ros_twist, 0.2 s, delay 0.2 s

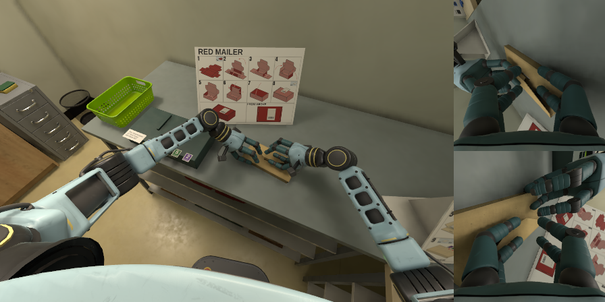R 524 -83 850, 35 74 -57, 32 48 82, 25, tips 19 -21 131, 19 20 131, -19 20 131, -19 -19 131. L 506 -18 839, -10 -79 -61, 24 57 -78, 24, tips 19 20 131, 19 -20 131, -19 -19 131, -19 20 131. Base. Head 10 54. Camera 123 13 1395, 57 10 -81, 18 -98 0

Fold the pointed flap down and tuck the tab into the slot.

right_twist: {linear: {x: 0.027, y: -0.010, z: -0.003}, angular: {x: 0.00, y: 0.00, z: 0.00}}
right_gripper: {position: 0.024}
right_thumb: {thumb_x: 0.005, thumb_y: 0.003, thumb_z: 0.000}
right_index: {index_x: 0.000, index_y: 0.000, index_z: 0.000}
right_middle: {middle_x: 0.000, middle_y: 0.000, middle_z: 0.000}
right_ring: {ring_x: 0.000, ring_y: -0.005, ring_z: 0.002}
left_twist: {linear: {x: 0.000, y: 0.000, z: 0.000}, angular: {x: 0.00, y: 0.00, z: 0.00}}
left_gripper: {position: 0.025}
left_thumb: {thumb_x: 0.000, thumb_y: 0.000, thumb_z: 0.000}
left_index: {index_x: 0.000, index_y: 0.000, index_z: 0.000}
left_middle: {middle_x: 0.000, middle_y: 0.000, middle_z: 0.000}
left_ring: {ring_x: 0.000, ring_y: 0.000, ring_z: 0.000}
cmd_vel: {linear: {x: 0.000, y: 0.000}, angular: {z: 0.00}}
head: {pan: 0.00, tilt: 0.00}
